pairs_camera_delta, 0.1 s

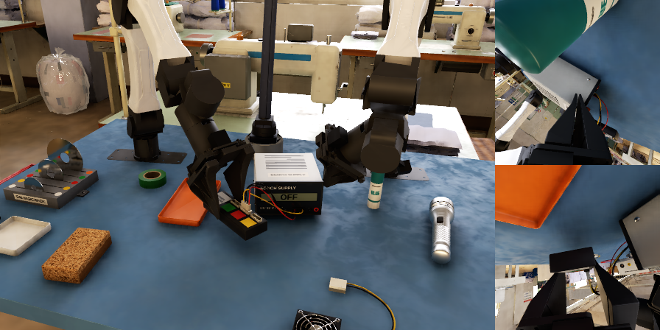R -36 78 756, 46 86 -21, 79 -29 54, 47. L 160 34 818, -62 46 64, -7 78 -62, 4. Camera 1255, 0 -90 -43

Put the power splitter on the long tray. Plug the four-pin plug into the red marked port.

R: position x=-9 y=-1 z=+7 rotation rx=-0.3 ry=+3.4 rz=+1.8 grip=-10 | L: position x=-8 y=+1 z=+0 rotation rx=+0.9 ry=+1.0 rz=-2.3 grip=+1
